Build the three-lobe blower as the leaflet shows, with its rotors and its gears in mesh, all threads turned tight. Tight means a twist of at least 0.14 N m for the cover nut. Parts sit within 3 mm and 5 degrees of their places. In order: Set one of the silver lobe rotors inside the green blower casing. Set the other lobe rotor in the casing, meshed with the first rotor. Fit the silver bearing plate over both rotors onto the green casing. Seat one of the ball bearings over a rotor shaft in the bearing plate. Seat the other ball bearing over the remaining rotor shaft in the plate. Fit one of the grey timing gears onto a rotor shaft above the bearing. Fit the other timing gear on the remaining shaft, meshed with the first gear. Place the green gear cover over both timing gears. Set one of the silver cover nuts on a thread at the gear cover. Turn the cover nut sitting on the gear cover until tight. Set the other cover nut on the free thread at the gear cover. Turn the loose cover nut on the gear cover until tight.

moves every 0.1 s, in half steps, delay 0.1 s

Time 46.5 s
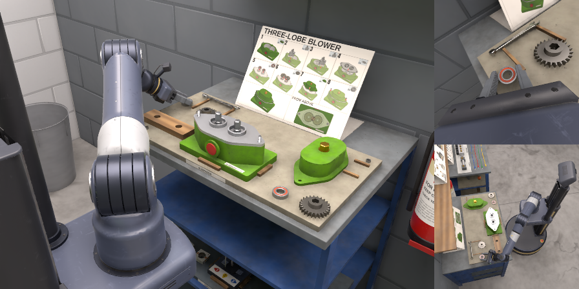C532 R474661587576556534541499409041e440586493

R520454442500488500500
R528450421501486503500
R533454410499484502500
R535456407500482500500
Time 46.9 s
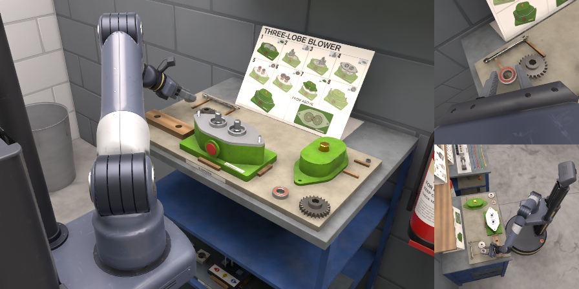C532 R479651572572556542550500413041e444564482

R535458407500484500500
R533456406498484499500
R534456404498484499500
R533458406499486502500
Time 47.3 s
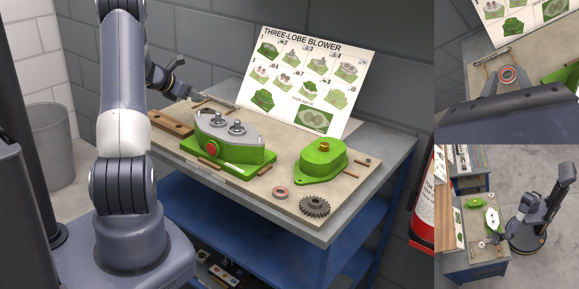C532 R485643555566556550560500420041e449550469

R535458407499486502500
R534456408500488500500
R535456407500488500500
R535456407498488499500
